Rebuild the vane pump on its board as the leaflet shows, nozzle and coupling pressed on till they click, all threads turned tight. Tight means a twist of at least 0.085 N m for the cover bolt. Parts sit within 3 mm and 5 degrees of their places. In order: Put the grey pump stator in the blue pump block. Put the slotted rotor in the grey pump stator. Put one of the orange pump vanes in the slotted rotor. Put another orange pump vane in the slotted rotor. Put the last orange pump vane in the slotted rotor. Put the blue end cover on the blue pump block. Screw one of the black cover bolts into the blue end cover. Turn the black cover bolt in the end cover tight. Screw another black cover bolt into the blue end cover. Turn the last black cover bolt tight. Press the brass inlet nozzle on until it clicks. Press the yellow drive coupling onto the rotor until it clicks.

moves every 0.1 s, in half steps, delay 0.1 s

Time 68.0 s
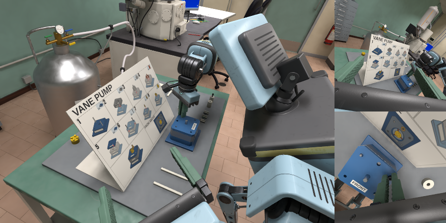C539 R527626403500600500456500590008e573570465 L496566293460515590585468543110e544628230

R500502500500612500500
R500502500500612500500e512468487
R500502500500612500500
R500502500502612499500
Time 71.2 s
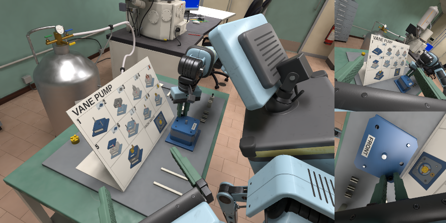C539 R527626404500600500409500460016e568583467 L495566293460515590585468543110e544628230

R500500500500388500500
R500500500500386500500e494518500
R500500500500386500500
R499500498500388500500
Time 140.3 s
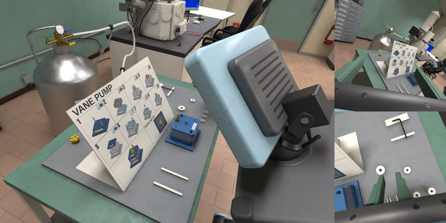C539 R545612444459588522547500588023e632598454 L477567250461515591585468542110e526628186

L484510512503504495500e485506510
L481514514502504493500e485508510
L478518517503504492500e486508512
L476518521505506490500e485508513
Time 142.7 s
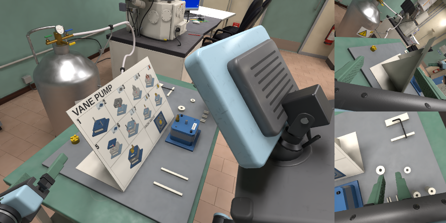C539 R545612444459588522547500588023e632598454 L434607324501526597584448513110e489629231

L477536592483508523500e477466571
L480532584483506526500e482466567
L483528574481506527500e488462559
L486522566483506526500e489462557
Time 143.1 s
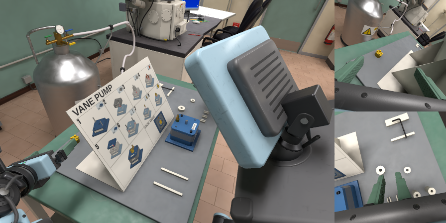C539 R545612444459588522547500588023e632598454 L429615345502538592593465512110e484622247

L485518556483506526500e494464553
L487514546484506525500e496466546
L488510537486504520500e499470538
L488508529487504519500e501472531
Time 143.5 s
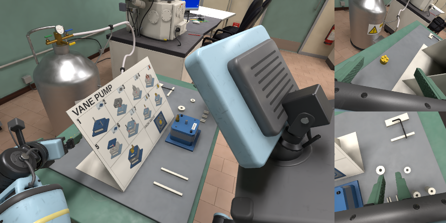C539 R545612444459588522547500588023e632598454 L427619358498550587598485510110e482614259

L490504522490502516500
L493502514492502512500
L496502511494502508500
hold
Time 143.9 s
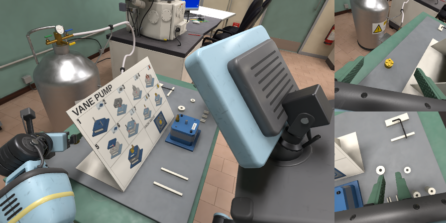C539 R545612444459588522547500588023e632598454 L425621363494556582600498509110e482609265

hold
hold
L502520517500500500460
L502540536500500500460
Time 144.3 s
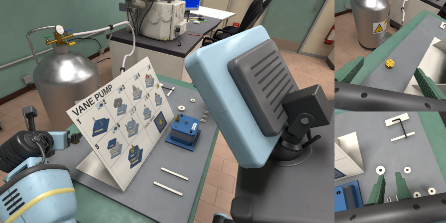C539 R545612444459588522547500588023e632598454 L424621363493557582600500508110e482608266

L503548543500502500460
L502546541500502500460
L502546538500500500470
L502546536500500500500
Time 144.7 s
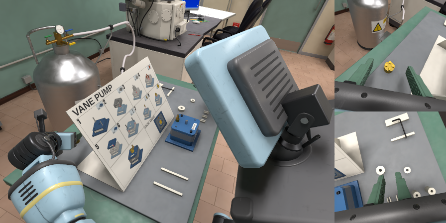C539 R545612444459588522547500588023e632598454 L425630372494557582600500507064e484612274

L501546528
L499542523
L498530513
L500518503
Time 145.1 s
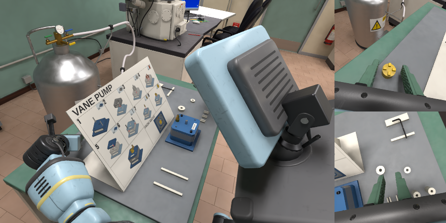C539 R545612444459588522547500588023e632598454 L425640378495557582600500507049e486615282

hold
hold
hold
L500500500500500500460
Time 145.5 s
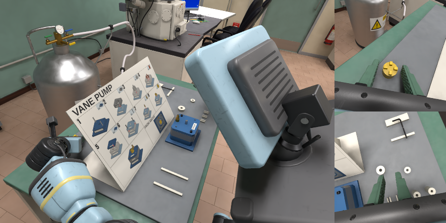C539 R545612444459588522547500588023e632598454 L425642379494557582600500507049e486616283

L500500500500500500460
L500500500500500500461
hold
L500494500
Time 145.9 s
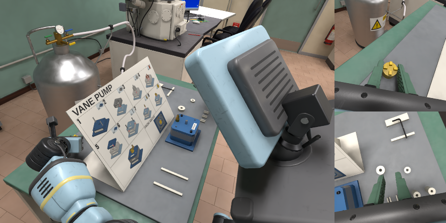C539 R545612444459588522547500588023e632598454 L425642379494557582600500507029e486616283

L500482500
L498462489
L492440467
L491426444
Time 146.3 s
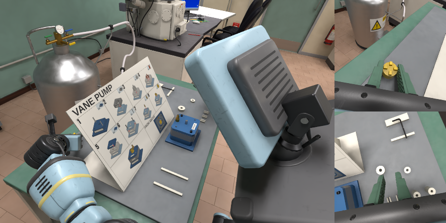C539 R545612444459588522547500588023e632598454 L425638378494557582600500507029e486614282

L493426426
L501438414
L509450404
L516460400
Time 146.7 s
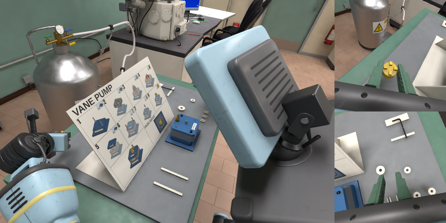C539 R545612444459588522547500588023e632598454 L424623363494557582600500507029e482609266

L526466400
L540472403
L554476410
L569478418
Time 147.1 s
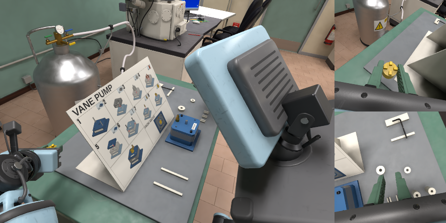C539 R545612444459588522547500588023e632598454 L429615341493557582600501508029e483610243

L582482430
L591482446e534494414
L600484462e535490424
L606486481500494497500
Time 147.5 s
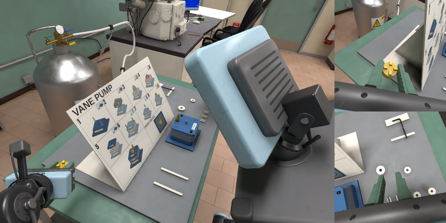C539 R545611444459588522547500588023e632598454 L446610325493557582600501508029e489610221

L605490498500480497500
L601490515500472500500
L597494532500470500500
L592498550500470497500
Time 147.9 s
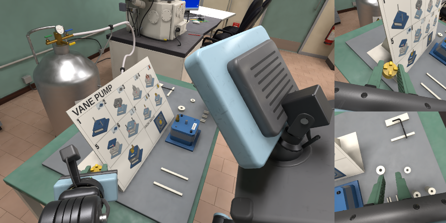C539 R545611444459588522547500588023e632598454 L468608323482557580598501521029e495607210

L582498563500470497500
L572498573499468498500e451464605
L563500578500468500500e454458626
L553500573500472500500
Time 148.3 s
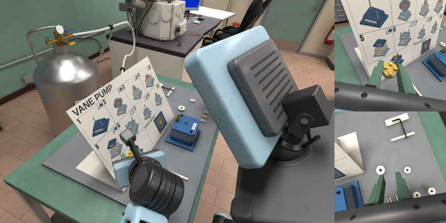C539 R545611444459588522547500588023e632598454 L487607336464558574590500543029e488601225

L537500558502478499500
L522500537502486499500
L509502516500494500500
L501500502500498500500
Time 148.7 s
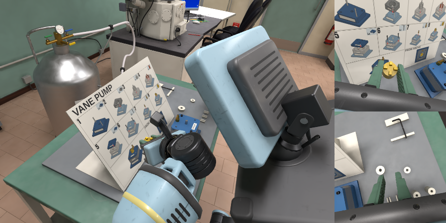C539 R545612444459588522547500588023e632598454 L496607349453557567582500558029e483595248

hold
L500500500
B498497500
B493491500
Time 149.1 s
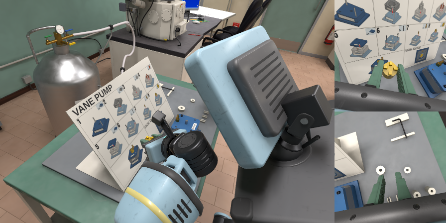C539 R545612444459588522547500588023e632598454 L496607349452557567581500559029e482595249

B486483500
B479476500
B476473500
B476473500
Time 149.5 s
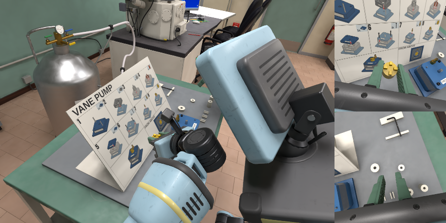C539 R552612448459588522547500588023e639598458 L503607353452557567581500558029e490595253

B479476500
B485482501
B493491501
hold
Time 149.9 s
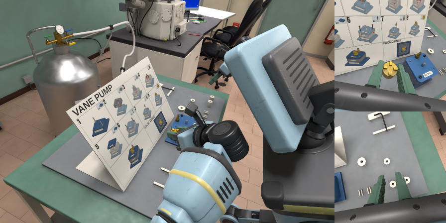C539 R565612454458588522547500588023e652598464 L516607360452557566581500559029e503595259

hold
hold
hold
hold
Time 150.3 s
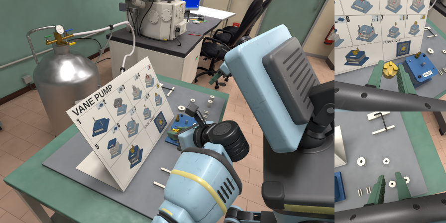C539 R564612454459588522547500588023e652598464 L516607359452557567581500559029e503595259

hold
L510506526500488500500
L520512557500478500500
L529514576498472501500
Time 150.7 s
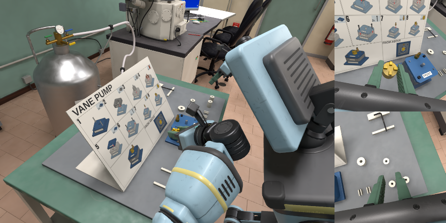C539 R565611454459588522547500588023e652598464 L517608361450557565579500561029e503594263

L529516578501470502500
L530516577501468502500e536472628
L531520574500468500500e548452615
L528520568500472500500e556442597
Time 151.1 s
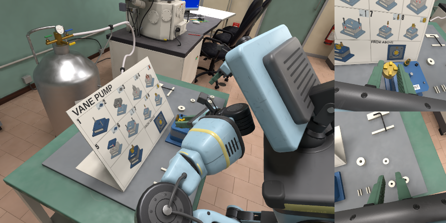C539 R565612454459588522547500588023e652598464 L523611378436557552563500577029e507590292

L525520558501476502500e556448579
L517518541501482502500e546460555
L510516526500488500500e530484537
Le512498516
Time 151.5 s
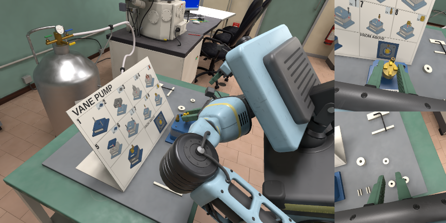C539 R565612454459588522547500588023e652598464 L529616391427556539548500588029e519579310

hold
L500500500
hold
hold
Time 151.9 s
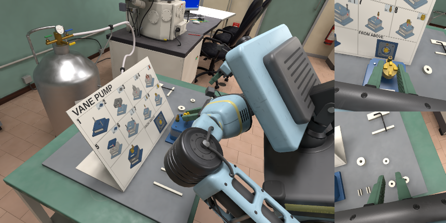C539 R565612454459588522547500588023e652598464 L529617393426556537546500589029e521579312

L502506499499500498500
L502512499
L503514500
L501514502
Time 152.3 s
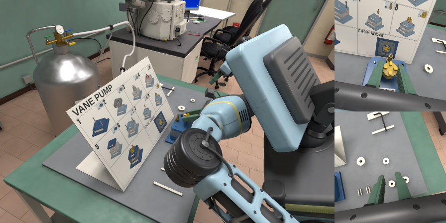C539 R565612454459588522547500588023e652598464 L530619393427557537546500589029e521579312

L500516500
L499520498
L497524500
L496530501
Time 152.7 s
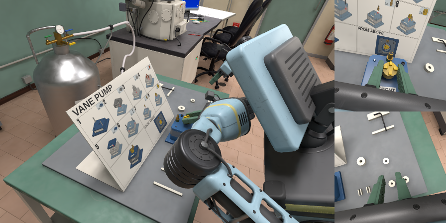C539 R565611454459588522547500588023e652598464 L530621393426556538546500589029e520581313

L496532501497500497500
L494538502
L494540502
hold
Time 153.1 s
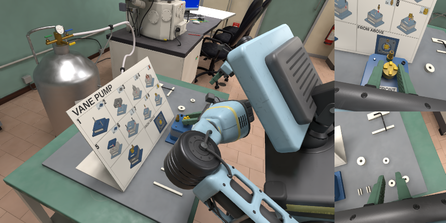C539 R565611454458588522547500588023e652598464 L530622393426555538545499589029e520582313

hold
hold
L497514500
L499500498
L500496500
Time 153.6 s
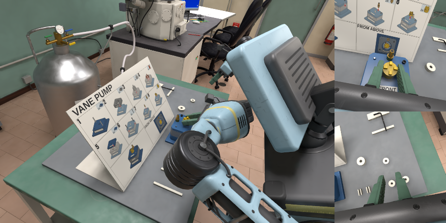C539 R565612454459588522547500588023e652598464 L530623393426556538546500589029e520582313

L500496500499500498513
hold
hold
hold
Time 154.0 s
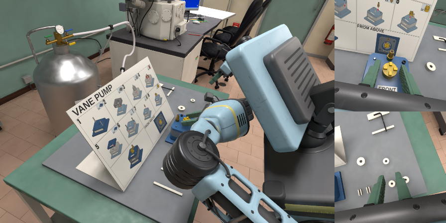C539 R565611454459588522547500588023e652598464 L530622393427557537546500589042e520582313

L500496500
L500474500
L497450497
L490444480499506498500e490468464
L480452459496516495500e470474433
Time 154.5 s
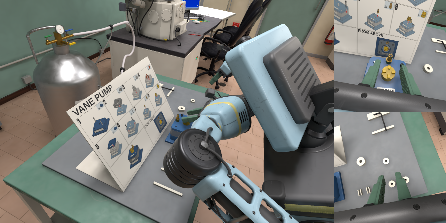C539 R565612454459588522547500588023e652598464 L530617392427557537546500589042e520579312

L470466439496524493500e455486404
L464478425496528493500e447504382
L461484420495530494500e454514375
L461486420493530492500e463522370
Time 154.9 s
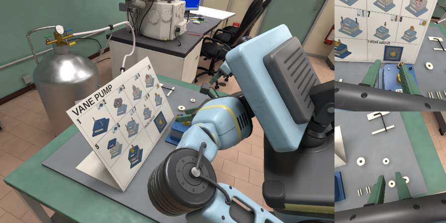C539 R565611454459588522547500588023e652598464 L524608380436561547560500580042e512576292

L461486420493530492500e475526368
L464486425496528493500e487528376
L478492453498516494500e497516423
L492496485499506498500
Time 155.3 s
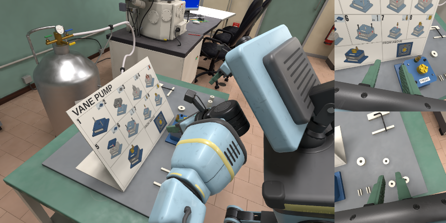C539 R565612454459588522547500588023e652598464 L515605363451566557576500565042e506581263

hold
hold
hold
hold
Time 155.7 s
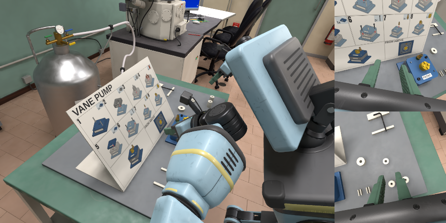C539 R565612454459588522547500588023e652598464 L514604361454567558578500563042e506582260

hold
hold
hold
hold
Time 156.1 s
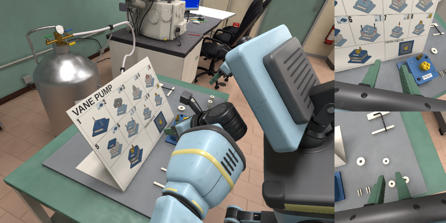C539 R565612454459588522547500588023e652598464 L514605361453567558578500563042e506582260

hold
hold
hold
hold
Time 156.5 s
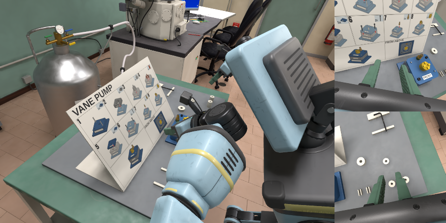C539 R565612454459588522547500588023e652598464 L514604361453567558578500563042e506582260

done
